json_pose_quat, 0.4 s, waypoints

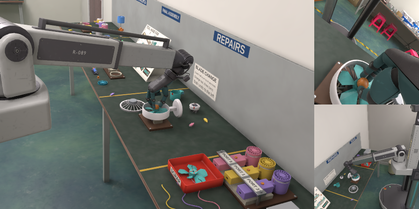R 660 90 86, 0 0 -100, -94 34 0, 16, tips 15 31 121, 24 62 123, 6 63 123, -8 30 75, -17 31 66. Base. Camera -156 -884 712, 58 69 -44, 79 -62 7
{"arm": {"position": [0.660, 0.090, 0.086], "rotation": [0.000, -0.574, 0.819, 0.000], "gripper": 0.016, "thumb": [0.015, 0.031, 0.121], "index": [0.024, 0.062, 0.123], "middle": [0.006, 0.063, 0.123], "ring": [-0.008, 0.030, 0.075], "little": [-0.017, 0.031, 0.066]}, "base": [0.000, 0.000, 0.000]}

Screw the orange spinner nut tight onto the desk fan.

{"arm": {"rotation": [0.001, -0.265, 0.964, -0.003], "gripper": 0.001, "thumb": [0.016, 0.046, 0.116], "index": [0.023, 0.054, 0.121], "middle": [0.006, 0.054, 0.119], "ring": [-0.008, 0.028, 0.069], "little": [-0.016, 0.030, 0.060]}}
